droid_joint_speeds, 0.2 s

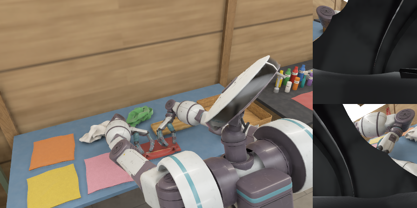R joints 86 9 -61 27 108 -110 -53, 725 -63 846, -79 0 -61, 0 100 0, 31, tips 22 32 153, 30 83 155, 6 83 154. L joints 85 10 -56 26 103 -112 -55, 728 92 845, -79 0 -62, 0 100 0, 31, tips 21 -32 153, 30 -84 154, 6 -84 155. Torso joints 481. Base. Camera -342 420 1898, 78 -30 -55, -38 -92 -4

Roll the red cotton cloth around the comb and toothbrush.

[0.02, 0.12, 0.02, 0.27, -0.10, 0.21, -0.07, 0.74, 0.000, 0.000, 0.000, 0.000, 0.000, 0.000, 0.000, 0.000, 0.000, 0.00, 0.13, 0.03, 0.30, -0.06, 0.19, -0.05, 0.74, 0.000, 0.000, 0.000, 0.000, 0.000, 0.000, 0.000, 0.000, 0.000, 0.000, 0.000, 0.000, 0.00]
